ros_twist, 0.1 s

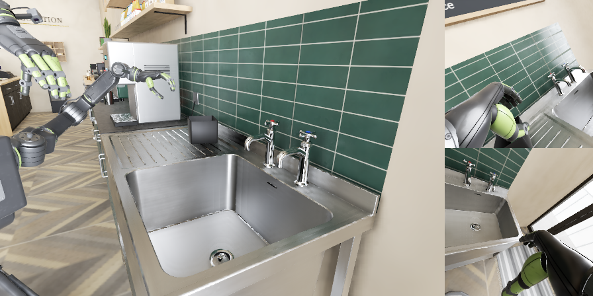R 352 72 609, 0 0 -100, 100 0 0, 96, tips 15 -12 123, 21 106 124, 4 106 125, -13 107 122, -28 104 102. L 342 647 547, 61 6 -79, -74 -33 -59, 43, tips 15 -18 124, 21 -76 125, 4 -76 125, -12 -76 122, -27 -78 109. Camera 901 -369 677, -27 91 -32, 96 29 1

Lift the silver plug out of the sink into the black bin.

right_twist: {linear: {x: 0.000, y: 0.000, z: 0.000}, angular: {x: 0.00, y: 0.00, z: 0.00}}
right_gripper: {position: 0.096}
right_thumb: {thumb_x: 0.000, thumb_y: 0.000, thumb_z: 0.000}
right_index: {index_x: 0.000, index_y: 0.000, index_z: 0.000}
right_middle: {middle_x: 0.000, middle_y: 0.000, middle_z: 0.000}
right_ring: {ring_x: 0.000, ring_y: 0.000, ring_z: 0.000}
right_little: {little_x: 0.000, little_y: 0.000, little_z: 0.000}
left_twist: {linear: {x: -0.015, y: -0.040, z: 0.012}, angular: {x: 0.03, y: -0.06, z: -0.15}}
left_gripper: {position: 0.043}
left_thumb: {thumb_x: 0.000, thumb_y: 0.000, thumb_z: 0.000}
left_index: {index_x: 0.000, index_y: 0.000, index_z: 0.000}
left_middle: {middle_x: 0.000, middle_y: 0.000, middle_z: 0.000}
left_ring: {ring_x: 0.000, ring_y: 0.000, ring_z: 0.000}
left_little: {little_x: 0.000, little_y: 0.000, little_z: 0.000}
